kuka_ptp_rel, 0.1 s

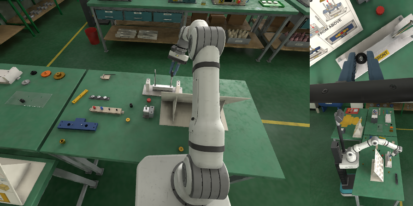R joints 4 52 66 15 85 29, 659 11 191, -36 28 -89, 61 79 0, 19. Torso joints 591. Base. Head -2 53. Camera -3 147 764, 60 -2 -80, -4 -100 0

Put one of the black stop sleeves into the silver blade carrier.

PTP_REL {A1 0.00, A2 0.90, A3 0.49, A4 0.05, A5 -1.36, A6 -0.36}
GRIP(0.0)
